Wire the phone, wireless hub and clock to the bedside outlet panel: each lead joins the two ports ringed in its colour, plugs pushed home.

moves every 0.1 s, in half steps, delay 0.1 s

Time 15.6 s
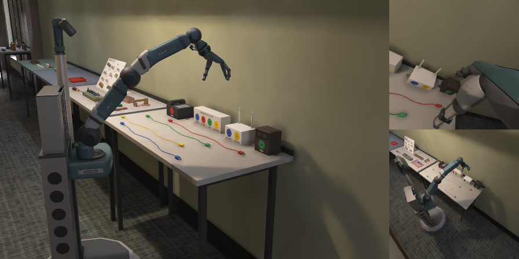C517 R523581732500600500598500518096t515488623i521606624m504606625e421576709

hold
Rm500498500
Ri498500500m500481499
Ri496500500m500456485
Ri495500500m501444462
Rm502458456
Ri498500500m502481468
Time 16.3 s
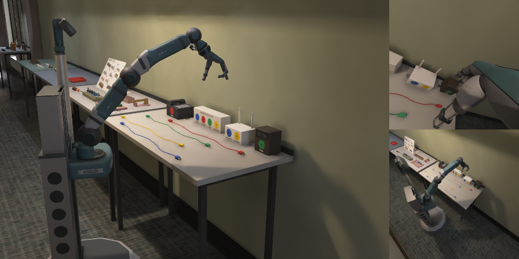C517 R523581732500600500598500518076t515488623i517605624m505553601e421576709

hold
Rm501498493
Rm500500495
R500496500
R500488500e500488500
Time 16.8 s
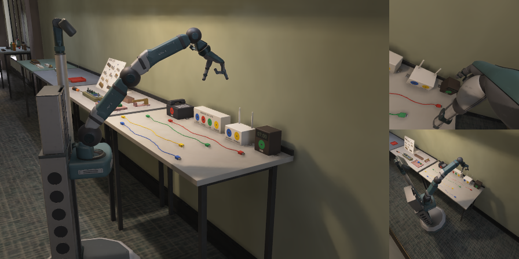C517 R523581732500600500598500518072t515488623i516605624m506543575e421576709

R500478500e498472500
R500466500e498462500
R500456500e502460500
R500450500e510466503
R500450500e512470502
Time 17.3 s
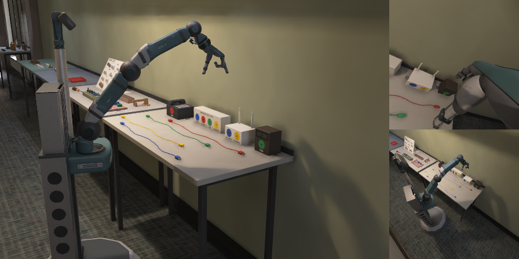C517 R523572732500600500598500518072t515488623i516605624m506544574e422569710

R502454500e510466501
R500458500e502460500
R500462500e496456499
R500460500e496456499
R500458500e498458500
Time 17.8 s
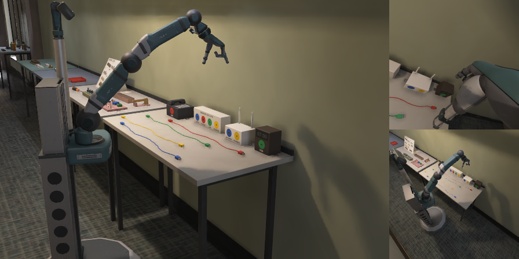C517 R523560732500600500598500518072t515488623i516605624m506544574e423559710

R500458500e500458500
R500458500e500458500
R500456500e502460500
R500458498e498458500
R500460500e498458500
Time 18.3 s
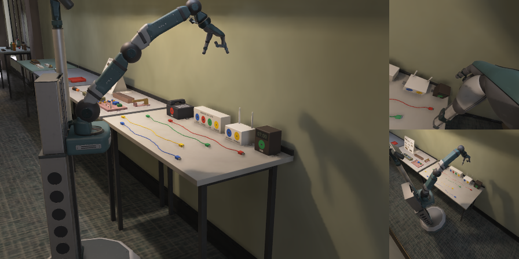C517 R523547732500600500598500518072t515488623i516605624m506544574e423547710

R500460500e498458500
R500460500e500458500
R500460500e500458500
R500464500e492454499
R500474500e484450498
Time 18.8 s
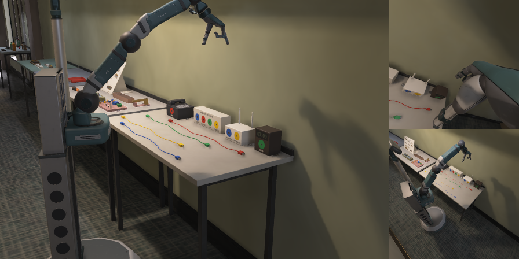C517 R523537732500600500598500518072t515488623i516605624m506544574e423536710

R500486500e488468498
Re498492498
hold
hold
hold
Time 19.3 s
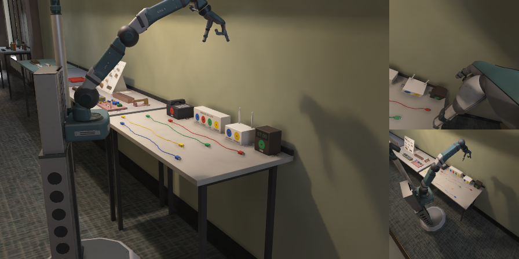C517 R523534732500600500598500518072t515488623i516605624m506544574e421529709

R488516483496496499500t500505501i499495501
R476538469492494499500t500512501i499489501
R460552457490492499500t500513501i500487501
R457564449488490498500t500513500i500487500
R459574447486488498500t500512500i500487500
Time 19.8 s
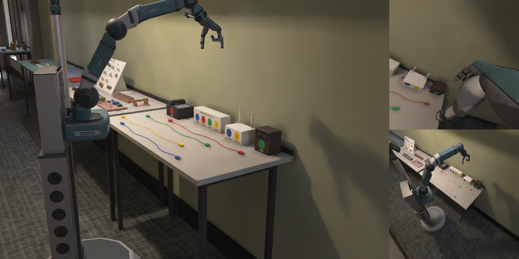C517 R517543725501600493597500523054t515500624i515593625m506544574e409521706

R459578447486490500500t500513500i500487500
R459578449486490500500t500513500i500487500
R460580451486490500500t500511500i500495500
R462582452488492501500t500503500i500495500
R464582452488492501500t500502500i500497500
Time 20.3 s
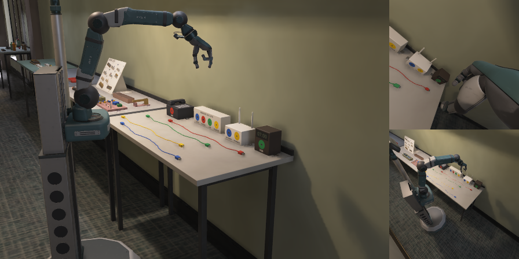C517 R506565711504598481594502533028t515517624i515577625m506544574e391514702

R464582452488492501500t500502500
R464582454488494500500i500497500
R466584456490494499500t501514497i502486497m500500498
R467586458488494501500t500505499i500495499m500500499
R469588458488494501500t500499500i500503500m500500501
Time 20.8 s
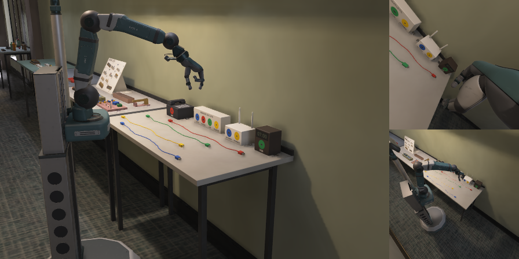C517 R497588698506595470592506538015t516525623i516567624m506544573e383513700

R469588458490494501500m500500501
R469586460490494501500i499505501
R469588460490496501500
R471588461490496501500
R471590461490496501500
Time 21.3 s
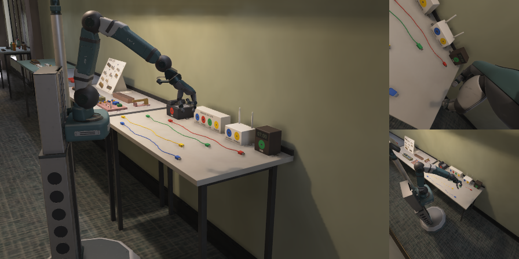C517 R488612687507592462590511542023t515521624i515573625m506544574e385513699

R471590461490496501500
R471586463490496501500
R476576469492496503500
R481562476494498503500
R490534485496498500500
